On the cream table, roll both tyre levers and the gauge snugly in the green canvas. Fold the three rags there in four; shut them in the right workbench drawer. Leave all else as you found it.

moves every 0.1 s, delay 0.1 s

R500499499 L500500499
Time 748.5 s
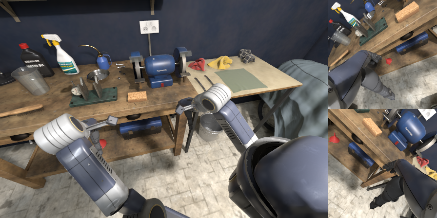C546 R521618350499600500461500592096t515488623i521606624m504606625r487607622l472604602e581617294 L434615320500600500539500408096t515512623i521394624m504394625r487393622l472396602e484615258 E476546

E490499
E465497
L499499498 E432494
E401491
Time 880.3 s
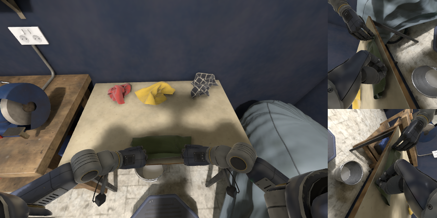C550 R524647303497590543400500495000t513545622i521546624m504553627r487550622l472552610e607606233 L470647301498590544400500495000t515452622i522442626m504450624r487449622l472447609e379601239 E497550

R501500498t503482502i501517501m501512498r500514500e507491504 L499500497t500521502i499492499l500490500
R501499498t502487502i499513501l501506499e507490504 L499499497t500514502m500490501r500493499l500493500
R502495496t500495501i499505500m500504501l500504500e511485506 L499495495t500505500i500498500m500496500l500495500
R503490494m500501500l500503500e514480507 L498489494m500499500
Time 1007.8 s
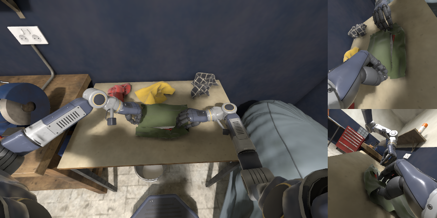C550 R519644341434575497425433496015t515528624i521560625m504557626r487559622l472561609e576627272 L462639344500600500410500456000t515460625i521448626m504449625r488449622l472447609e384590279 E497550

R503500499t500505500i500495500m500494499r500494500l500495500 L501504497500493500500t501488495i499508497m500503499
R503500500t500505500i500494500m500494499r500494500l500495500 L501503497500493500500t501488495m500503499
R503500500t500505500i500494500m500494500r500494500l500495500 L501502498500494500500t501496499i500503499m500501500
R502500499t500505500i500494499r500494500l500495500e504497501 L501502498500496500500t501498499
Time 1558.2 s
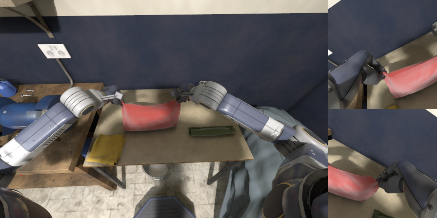C550 R516614358478596519495480598000t514544624i524551626m504551626r488547622l472549610e598595292 L449614355520596521505521402000t508457623i518450625m504447627r487453621l472451609e382595270 E497550

hold
R501506492499501499500 L501506492499500500500
R501513485498501499500 L501513485497500501500
R501515482497500499500 L501515482496500501500
R502515483496500499500 L502515482496500501500e499504492
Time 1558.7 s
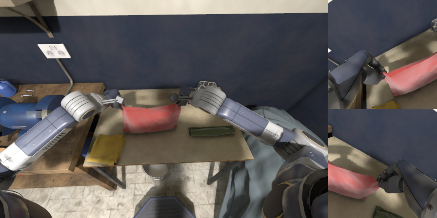C550 R516620353479597515495483599000t514544624i524552626m504551626r488547622l472549610e598598290 L449620349519597517505516401000t508457623i518450625m504447627r487453621l472451609e382597267 E497550

R501516483496500498500 L501516483496500501500e499504492
R501516484497500498500 L501516484496500501500e499505491
R501515483497500499500 L501516483496500501500
R501515483496500499500e502504493 L502515483497500501500
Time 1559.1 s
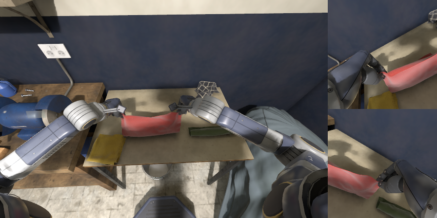C550 R517626346481598511495488599000t514544624i524552626m504552626r488547622l472549610e599601286 L449626343518598512505511401000t508457623i518450625m504447627r487453621l472451609e382600262 E497550

R502516483496501498500e502504494 L501515483497500501500
R501514484497500499500e501505494 L502514484496500501500
R500508490498500499500 L501508490
hold
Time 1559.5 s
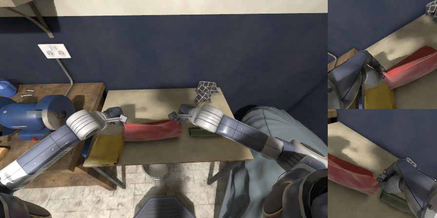C550 R517632340483598506495493600000t514544624i524552626m504552626r488547622l472549610e599603284 L450632337517598508505507400000t508457623i518450625m504447627r487453621l472451609e382602259 E497550

R501500499 L500500499
R501500499
hold
hold
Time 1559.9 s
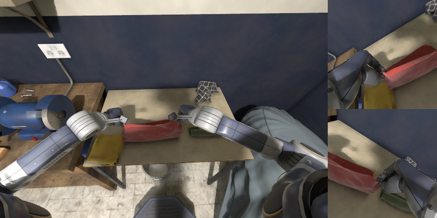C550 R517632340483598506495493600000t514544624i524552626m504552626r488547622l472549610e599603284 L450632337517598508505507400000t508457623i518450625m504447627r487453621l472451609e382602258 E497550

hold
hold
hold
hold
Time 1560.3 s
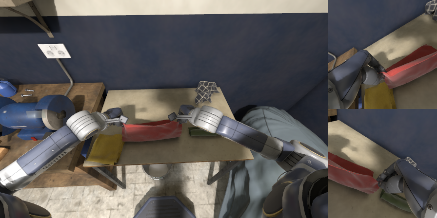C550 R517632340483598506495493600000t514544624i524552626m504552626r488547622l472549610e599603284 L450632337517598508505507400000t508457623i518450625m504447627r487453621l472451609e382602259 E497550

hold
hold
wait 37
R501504494499499500500 L501505491499498500500
R502509490498497500500 L503511483498497500500
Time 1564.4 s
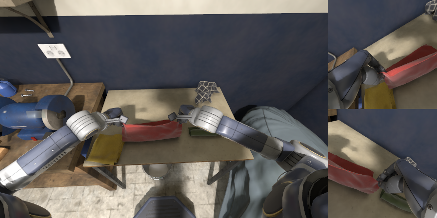C550 R517633339483598506495494600000t514544624i524552626m504552626r488547622l472549610e600603283 L450633336517598507506506400000t508457623i518450625m504447627r487453621l472451609e382603257 E497550

R502510487498496500500 L504514479498497500500
R502510487498497501500 L504514479498497499500
R503510487498497500500 L503513480498497499500
R503510488497497500500 L503514480497497500500e502504488
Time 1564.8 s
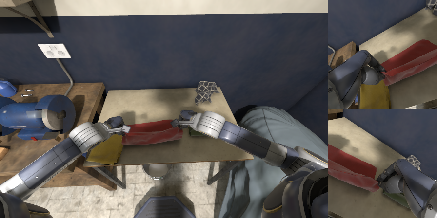C550 R518637334482598502490496599000t514544624i524552626m504552626r488547622l472549610e602605278 L451639327517598505511503401000t508457623i518450625m504447627r487453621l472451609e384607251 E497550

R502510488497497500500 L503514480497497500500e502503489
R502511490497497500500 L503513483497497500500
R500510500496498499500 L501511495495498500500
R498509512494499499500e495494516 L498509509493499499500
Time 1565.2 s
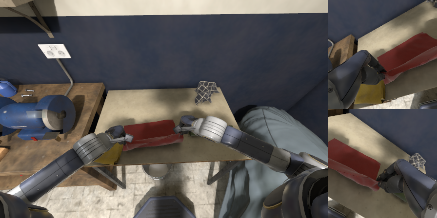C550 R519642332483598496486502599000t514544624i524552626m504552626r488547622l472549610e603605276 L452645321517598501515498401000t508457623i518450625m504447627r487453621l472451609e385609248 E497550

R497509519492499499500e493492522 L497508517493500499500
R497509519492500499500e491494521 L497508518493500499500
R497509517493500499500e490495519 L497507516492500499500
R498508516493500499500 L498506515493500499500
